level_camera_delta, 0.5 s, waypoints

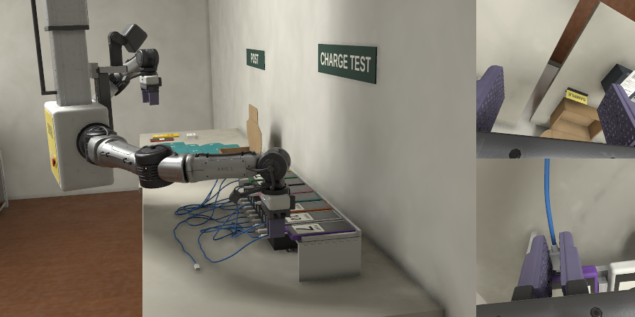R 78 492 1289, 0 100 0, -17 0 99, 12. L -368 265 2227, 0 100 0, -42 0 91, 94. Base. Camera 613, -1 23 97, 100 3 0

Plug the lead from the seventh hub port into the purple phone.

R520501503500500499488 B500500499
